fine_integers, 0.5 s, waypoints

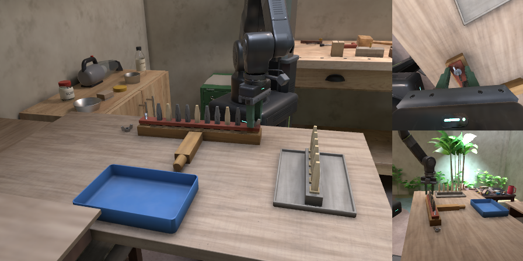R 350 203 68, 0 0 -100, 100 6 0, 36. Base. Camera 1161 692 469, -68 -61 -41, -65 76 -4
34987,20308,6762,21488,22914,-74,3559,0,0,0

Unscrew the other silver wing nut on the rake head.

35072,20320,6565,21485,22916,-32,3559,6,-2,-1
